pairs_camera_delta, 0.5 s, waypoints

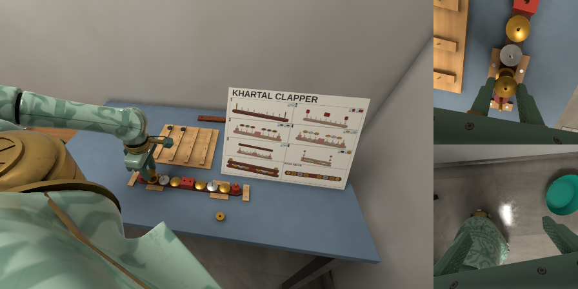R 353 749 160, -1 70 71, 1 71 -70, 110. L -221 90 641, -1 69 72, -15 72 -68, 34. Base. Head 43 46. Camera 1401, 0 -70 -72

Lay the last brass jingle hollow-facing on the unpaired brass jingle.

R: position x=+0 y=+0 z=+0 | L: position x=+1 y=+8 z=+9 rotation rx=-0.2 ry=+0.5 rz=+0.6 grip=-34 | base forward=+0 left=+0 turn_left=+0.0 | head pan=-0.1 tilt=+0.0
